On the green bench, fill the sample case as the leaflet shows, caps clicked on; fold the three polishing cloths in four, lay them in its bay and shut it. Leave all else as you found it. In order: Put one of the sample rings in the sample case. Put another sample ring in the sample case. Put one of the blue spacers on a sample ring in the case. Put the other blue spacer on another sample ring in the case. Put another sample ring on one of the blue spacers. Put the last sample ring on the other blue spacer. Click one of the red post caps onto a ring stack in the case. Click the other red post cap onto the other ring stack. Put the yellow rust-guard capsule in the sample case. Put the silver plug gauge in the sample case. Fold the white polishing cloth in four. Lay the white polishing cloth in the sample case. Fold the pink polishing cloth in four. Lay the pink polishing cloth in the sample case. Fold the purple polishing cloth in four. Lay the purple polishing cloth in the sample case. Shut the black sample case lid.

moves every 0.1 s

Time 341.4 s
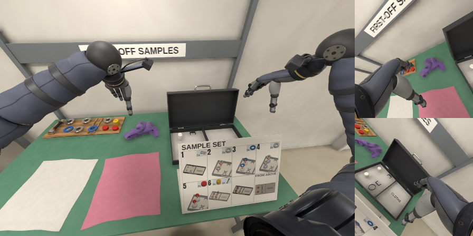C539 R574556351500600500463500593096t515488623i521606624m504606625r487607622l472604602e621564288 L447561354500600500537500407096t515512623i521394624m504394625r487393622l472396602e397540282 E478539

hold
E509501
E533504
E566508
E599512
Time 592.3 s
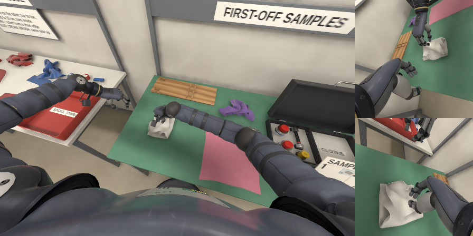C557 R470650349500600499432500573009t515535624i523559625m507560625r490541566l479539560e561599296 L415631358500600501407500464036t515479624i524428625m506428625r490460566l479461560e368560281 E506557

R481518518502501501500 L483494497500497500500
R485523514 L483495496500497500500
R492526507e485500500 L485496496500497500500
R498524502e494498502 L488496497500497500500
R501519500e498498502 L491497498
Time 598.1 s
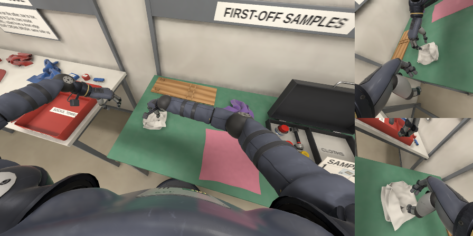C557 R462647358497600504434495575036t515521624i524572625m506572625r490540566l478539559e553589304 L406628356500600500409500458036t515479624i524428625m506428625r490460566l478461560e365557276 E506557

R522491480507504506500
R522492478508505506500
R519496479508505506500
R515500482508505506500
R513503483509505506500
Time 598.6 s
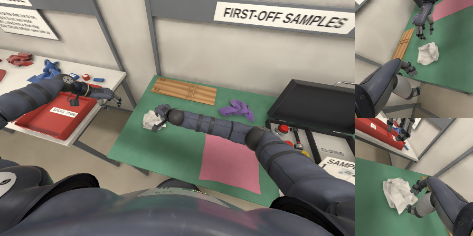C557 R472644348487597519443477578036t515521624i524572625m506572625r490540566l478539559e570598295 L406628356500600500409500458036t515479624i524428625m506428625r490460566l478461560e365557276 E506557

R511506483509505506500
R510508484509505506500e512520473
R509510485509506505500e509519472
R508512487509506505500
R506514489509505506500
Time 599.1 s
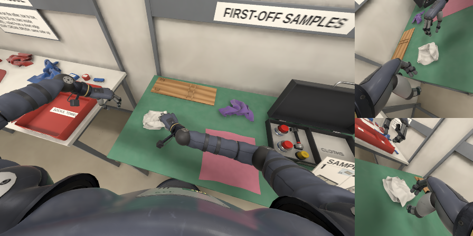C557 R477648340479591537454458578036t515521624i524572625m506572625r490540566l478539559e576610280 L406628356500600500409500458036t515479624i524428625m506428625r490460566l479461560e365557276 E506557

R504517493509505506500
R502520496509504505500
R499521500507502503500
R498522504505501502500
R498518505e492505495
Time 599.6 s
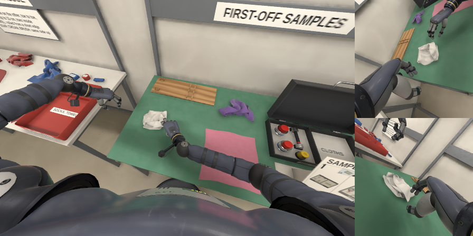C557 R478658340475583550463444574036t515521624i524572625m506572625r490540566l478539559e573618267 L406628356500600500409500458036t515479624i524428625m506428625r490460566l478461560e365557276 E506557

R498513503502500501500
R499507502
hold
hold
hold
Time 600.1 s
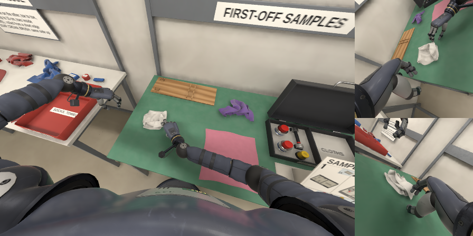C557 R477661341474582552463442573036t515521624i524572625m506572625r490540566l478539559e571619266 L406628356500600500409500458036t515479624i524428625m506428625r490460566l478461560e365557276 E506557

R499500501
R498500502
R496500503
R496500504
R496500505
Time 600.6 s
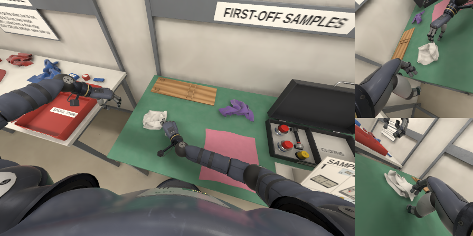C557 R476662342474582552463442573036t515521624i524572625m506572625r490540566l478539559e569619267 L406628356500600500409500458036t515479624i524428625m506428625r490460566l479461560e365557276 E506557

R495500506
R495500506
R495500506
R496500507
R497499507
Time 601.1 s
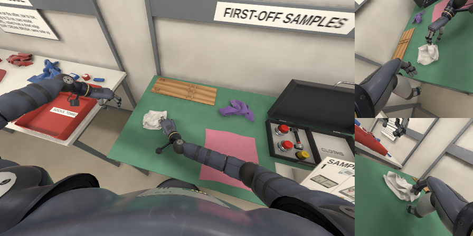C557 R473662346474582551463442573036t515521624i524572625m506572625r490540566l478539559e566618269 L406628356500600500409500458036t515479624i524428625m506428625r490460566l479461560e365557276 E506557

R497499507
R498500507
R498500507
R498500506
R499500504
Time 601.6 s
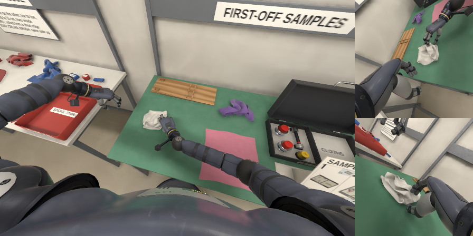C557 R472662349474582551463442573036t515521624i524572625m506572625r490540566l478539559e564618271 L406628356500600500409500458036t515479624i524428625m506428625r490460566l479461560e365557276 E506557

R499500502
hold
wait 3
Rt500504500i500495500m500496500
R501499499
R502499498t500504500i500495500m500496500
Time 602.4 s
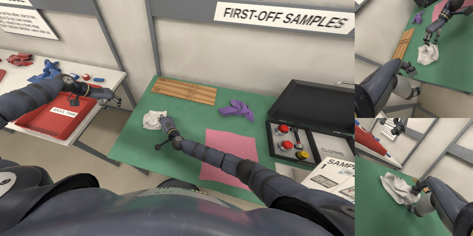C557 R472661349474582552463442573029t515524624i524568625m506569625r490540566l478539559e563618271 L406628356500600500409500458036t515479624i524428625m506428625r490460566l478461560e365557276 E506557

Rt500503500i500495500m500496500
R501499498t500503500i500495500m500496500
R501499498t500503500i500494500m500496500
R501500498t500503500i500494500m500496500
R501500498t500503500i500494500m500496500
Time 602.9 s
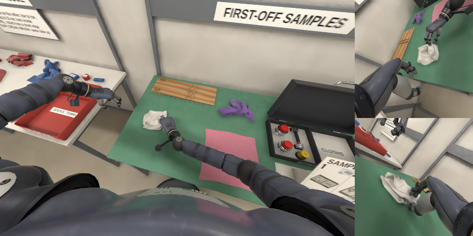C557 R472661348474582551463442573018t515528624i524560626m506563625r490540566l478539559e564618271 L406628356500600500409500458036t515479624i524428625m506428625r490460566l478461560e365557276 E506557

R501499498t500504500i500494499m500496500
R501499498t500504500i500494499m500496500
R501500498t500504500i500495500m500496500
R501500498t500504500i500496500m500496500e503498503
Rt500504500i500496500m500496500e503498503
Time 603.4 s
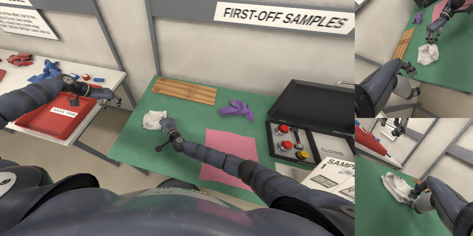C557 R473661347474582552463442573006t515534624i524552625m506557625r490540566l478539559e565618271 L406628356500600500409500458036t515479624i524428625m506428625r490460566l478461560e365557276 E506557

Rt500504500i500495499m500496500
Rt500504500i500495499m500495500
Rt500504500m500495500
Rt500505500m500495500
Rt500506500m500495500
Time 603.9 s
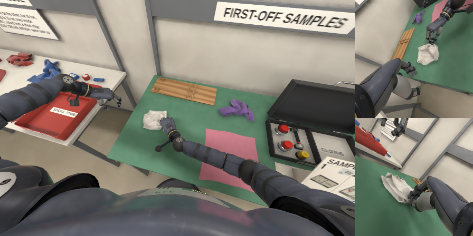C557 R473661348474582551463442573000t515538625i524548625m506551626r490540566l478539559e566617271 L406628356500600500409500458036t515479624i524428625m506428625r490460566l478461560e365557276 E506557

Rt500506500m500495500
Rt500508499
Rt500509499
Rt501511497i499499500m500494497
Rt502522491i497494497m499488493r500500497l501500498
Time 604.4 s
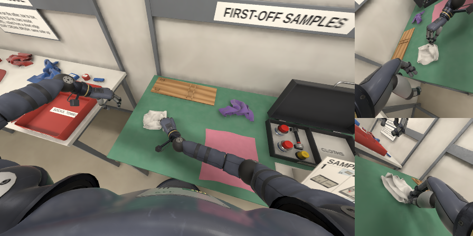C557 R473661348474582551463442573000t515539626i524548625m507551628r490540566l478539559e566617271 L406628356500600500409500458036t515479624i524428625m506428625r490460566l478461560e365557276 E506557

Rt503533486i495487494m498483490
Rt503534485i495486494m496482490r500500497l501501497
Rr500500497
Rm497483490r500500497l500500498
Rm497483489r500500497l500500498
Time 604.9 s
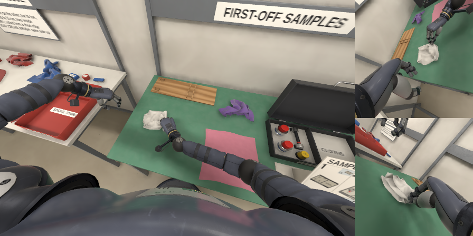C557 R473661348474582551463442573000t515542626i524546624m507550627r490540561l479540555e566617271 L406628356500600500409500458036t515479624i524428625m506428625r490460566l478461560e365557276 E506557

Rr500500497l500500498
Rl500501498
Rr500501497l500501498
Rl500501498
Rl500501498
Rr499501499
hold
Rr499501499
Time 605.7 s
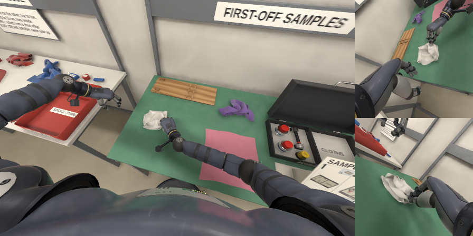C557 R473661347474582552463442573000t515543625i524546624m506550627r490541557l478542551e566617271 L406628356500600500409500458036t515479624i524428625m506428625r490460566l478461560e365557276 E506557

Rr500502499
hold
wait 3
R501498499 L504502501500503500500
R501497499 L508505502500506500500
R502497499 L511508503500508500500
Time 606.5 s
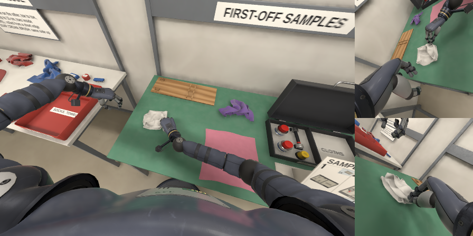C557 R473660347474582552463442573000t515543625i524547625m506549627r490543556l478542551e566617271 L408629357500600500407500462036t515479624i524428625m506428625r490460566l478461560e366558278 E506557

R502496499500501500500 L513510505500510500500
R502494498 L516512505500512500500
R501494497500501500500 L517512505500513500500
R502494497500501500500 L518513505500514500500
R502494497500501500500 L519513506500514500500
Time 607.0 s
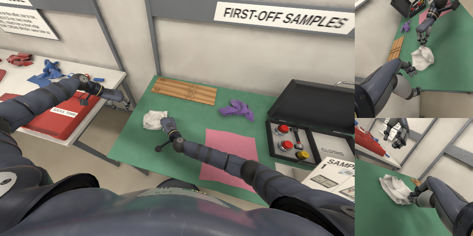C557 R474657346475582552464442574000t515544625i524547625m506549627r490543556l478542551e567617270 L416636359500600500401500484036t515479624i524428625m506428625r490460566l478461560e372564287 E506557

R503494498500502500500 L518513506500514500500
R502494498 L518512506500514500500
R502494498 L518512505500514501500
R502494498500501500500 L518513505500514501500
R502493497 L518513505500513500500
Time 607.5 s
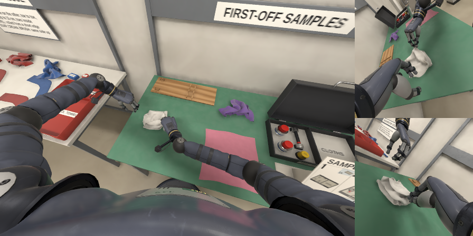C557 R475654345476582552466442574000t515544625i524547625m506549627r490543556l478542551e569617270 L425643362500600500401500511036t515479624i524428625m506428625r490460566l479461560e382571297 E506557

R502494497500501500500 L518513506500513500500
R502494498 L518512506501514500500
R502494498500501500500 L518512505501514500500e524505518
R502494498500501500500 L516511504500512500500
R501495498500501500500 L513509504500510500500
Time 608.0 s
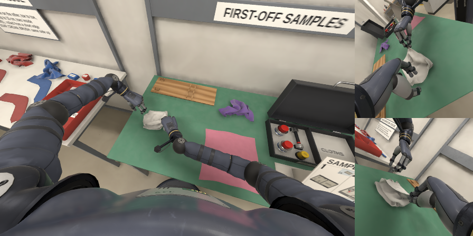C557 R476651344477582553467442575000t515544625i524547625m506549627r490543556l478542551e570617269 L435650365500600500406500535036t515479624i524428625m506428625r490460566l479461560e394575307 E506557

R501497498 L510507503500508500500
R500498499500501500500 L507505502500505501500
R500499499 L504503501500503501500
L501501500500501500500
hold
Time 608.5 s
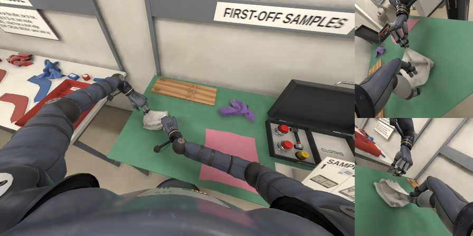C557 R476650343478582553468443575000t515544625i524547625m506549627r490543556l478542551e570618269 L438652366500600500410500543036t515479624i524428625m506428625r490460566l478461560e400576310 E506557

hold
hold
hold
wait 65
L503500502500501500500t500503500i500497500m500496500
L505501504500503500500t500507500i500493500m500492500
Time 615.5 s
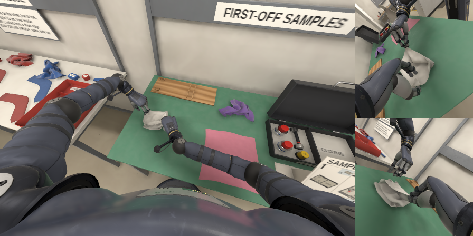C557 R476650343478582553468443575000t515544625i524547625m506550627r490543556l478542551e570618269 L439652367500600500410500544039t515480624i524426625m506426625r490460566l479461560e401577311 E506557

L508503506500504500500
L509505506500505500500
L508508506500506500500
L507510505500507500500
L505512504501506500500
